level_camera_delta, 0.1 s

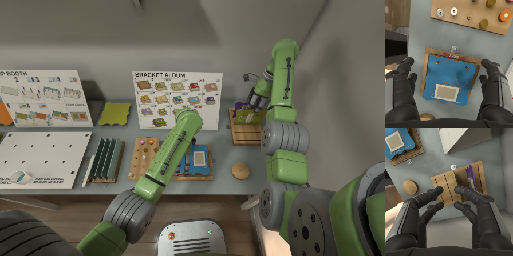R 264 596 503, -16 98 -7, 28 11 95, 20, tips 19 -18 146, 18 18 146, -18 18 146, -18 -19 147. L -59 713 313, -18 98 -6, -19 2 98, 126, tips 18 71 146, 18 -76 145, -18 -76 145, -18 75 146. Base. Head -5 57. Camera 802, 0 84 54, 100 0 0

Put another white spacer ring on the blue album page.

R515504528507479490500i500500500m500501500r500499500 L448499492495484519493t500499500i500511501m500511501r500489501
